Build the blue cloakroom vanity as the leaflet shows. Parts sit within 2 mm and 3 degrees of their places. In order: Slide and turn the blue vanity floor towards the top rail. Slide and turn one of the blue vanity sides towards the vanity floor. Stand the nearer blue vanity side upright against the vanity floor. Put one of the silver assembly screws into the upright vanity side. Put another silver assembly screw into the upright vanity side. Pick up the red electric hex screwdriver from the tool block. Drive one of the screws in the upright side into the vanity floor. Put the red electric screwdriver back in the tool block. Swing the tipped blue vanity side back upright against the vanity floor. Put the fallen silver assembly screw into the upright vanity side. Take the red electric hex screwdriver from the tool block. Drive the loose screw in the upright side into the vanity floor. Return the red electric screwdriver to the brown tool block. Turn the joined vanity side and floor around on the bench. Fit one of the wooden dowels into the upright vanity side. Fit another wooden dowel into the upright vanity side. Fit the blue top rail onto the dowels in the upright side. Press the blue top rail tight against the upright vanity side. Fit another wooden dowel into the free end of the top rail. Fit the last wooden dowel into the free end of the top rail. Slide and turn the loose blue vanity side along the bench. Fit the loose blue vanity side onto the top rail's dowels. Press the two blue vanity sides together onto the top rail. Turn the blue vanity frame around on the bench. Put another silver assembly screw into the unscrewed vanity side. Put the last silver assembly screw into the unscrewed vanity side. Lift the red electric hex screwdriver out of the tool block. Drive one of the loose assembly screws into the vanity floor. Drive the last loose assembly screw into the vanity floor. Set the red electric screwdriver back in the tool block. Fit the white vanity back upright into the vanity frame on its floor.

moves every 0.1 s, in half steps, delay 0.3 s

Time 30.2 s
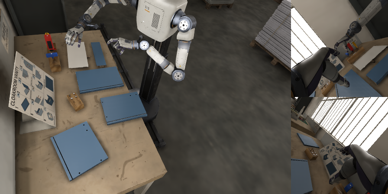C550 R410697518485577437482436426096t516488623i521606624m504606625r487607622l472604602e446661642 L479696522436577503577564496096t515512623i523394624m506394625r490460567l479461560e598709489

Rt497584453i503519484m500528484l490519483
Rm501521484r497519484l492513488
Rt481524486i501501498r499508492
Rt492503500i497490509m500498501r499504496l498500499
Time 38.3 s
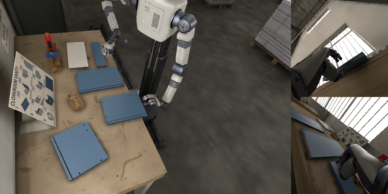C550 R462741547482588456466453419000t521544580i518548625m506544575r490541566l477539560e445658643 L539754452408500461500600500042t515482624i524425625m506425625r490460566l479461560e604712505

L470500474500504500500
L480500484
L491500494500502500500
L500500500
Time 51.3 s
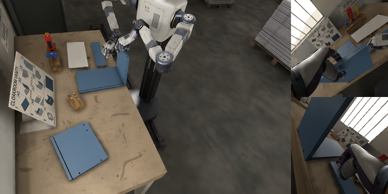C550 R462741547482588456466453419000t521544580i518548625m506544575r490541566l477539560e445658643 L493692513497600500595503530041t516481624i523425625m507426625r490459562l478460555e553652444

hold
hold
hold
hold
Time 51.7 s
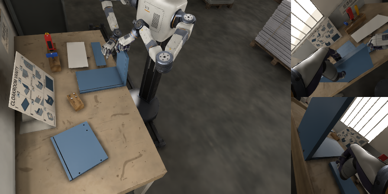C550 R462741547482588456466453419000t521544580i518548625m506544575r490541566l477539560e445658643 L493692513497600500595503530040t515481624i523426625m507425625r490460566l479461559e553652444

hold
hold
hold
hold
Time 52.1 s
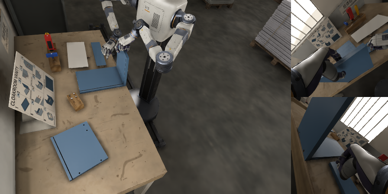C550 R462741547482588456466453419000t521544580i518548625m506544575r490541566l477539560e445658643 L493692513497600500595503530040t515481624i523426625m507425625r490460566l479461559e553652444

R500476500 L500486500
R500452500 L500470500
R500438500 L499452498
R500442500 L501440494t500495500i501505500m500505500e491460496
R500462500 L502440470492500495500t500497500i500501500m499501500
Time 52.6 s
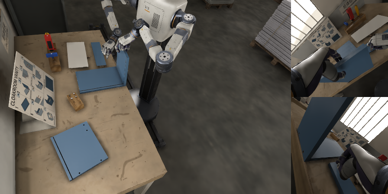C550 R462736547482588456466453419000t521544580i518548625m506544575r490541566l477539560e443654643 L493689513497600500595503530040t515481624i523426625m507425625r490460566l479461559e553651444

R500484500 L506452442487500491500t501485497i499506499m499507498r500500498l500499499
L511468413486502492500t500497500i500504500m500504500r501500500l500500501
L516484395487504499500t500499501r500500501
L519500388494506509500t499501502i501502501m500503501r500500501
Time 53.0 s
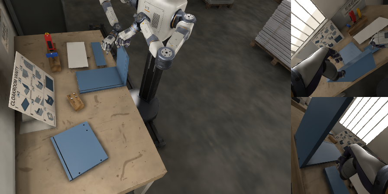C550 R462728547482588456466453419000t521544580i518548625m506544575r490541566l477539560e438647641 L494678507499600496595502530031t515475623i523429625m506429625r490460566l479461559e554642441

L522514389501506516500i500503501m500504501
R502500499 L523526391505500518500t500498500i500501500m500501500e658520485
L522536393507494519500t502482495i499509498m500508497r500500498l501499498
L520546397509486514500t500499500i500502500m500501500r500500499l501500500
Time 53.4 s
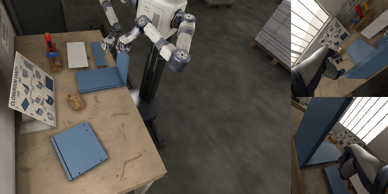C550 R462728547482588456466453419000t521544580i518548625m506544575r490541566l477539560e438647641 L497677485495600491596507526024t515473625i524433626m506434625r490460566l478461560e578641434

L517554399508478509500t501492498i499505499m500505499r500500499l500500499
L516556402505472504500t499507502i500497501m500497502r500500501l500500501
L518554408503468501500m500498501
L518554413502464496500
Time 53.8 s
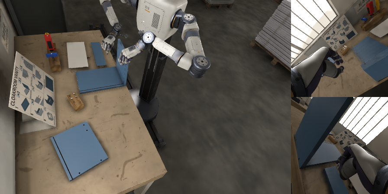C550 R462728547482588456466453419000t521544580i518548625m506544575r490541566l477539560e438647641 L500686464486599496593514535012t516465623i523438625m506438624r490460565l479461559e603646435

L518552420500464493500
L515542434500470493500
L511530453500478493500e496504500
L506516475500488496500e494498499
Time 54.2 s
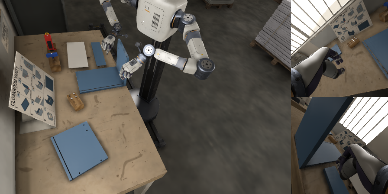C550 R462728547482588456466453419000t521544580i518548625m506544575r490541566l477539560e439647641 L504697447489599495582512556018t515469624i523436626m506436625r490460566l479461560e609650437

hold
hold
hold
hold
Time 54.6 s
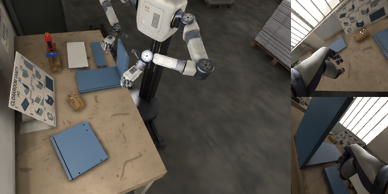C550 R462728547482588456466453419000t521544580i518548625m506544575r490541566l477539560e439647641 L505701440493600494576509564018t515470624i523436626m506436625r490460566l479461560e609650437

hold
B499499493
B498495480
B495491466
B492487452
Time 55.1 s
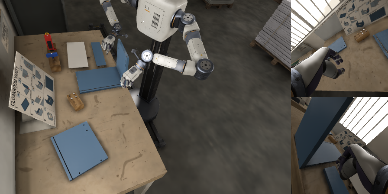C550 R462728547482588457466453419000t521544580i518548625m506544575r490541566l477539560e439647642 L505701440493600494577509563018t515470624i523436626m506436625r490460566l479461560e608650437

B492483441
B492480432
B491479427
B492478425
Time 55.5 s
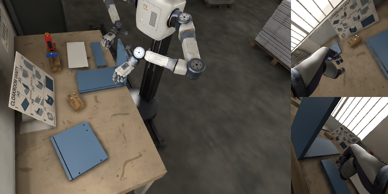C550 R458728565476588459456453424000t521544580i518548625m506544575r490541566l477539560e447647661 L487701453492600495584509553018t515470624i523436626m506436625r490460566l479461560e589650436

B494477425
B495477427
B496479433
B498482442
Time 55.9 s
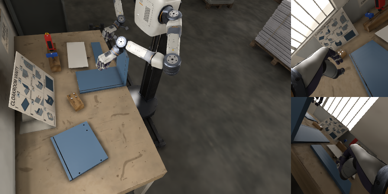C550 R455728595468588465440453435000t521544580i518548625m506544575r490541566l477539560e466647691 L459701479491600497594509534018t515470624i523436626m506436625r490460566l479461560e555650441

B499485452
L501500494 B499490466
B500494480
hold
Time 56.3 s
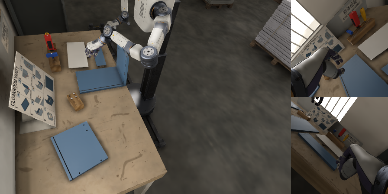C550 R456728619462588471430453447000t521544580i518548625m506544575r490541566l477539560e483647711 L439701505491600498598509517018t515470624i523436626m506436625r490460566l479461560e527650450

hold
hold
hold
hold
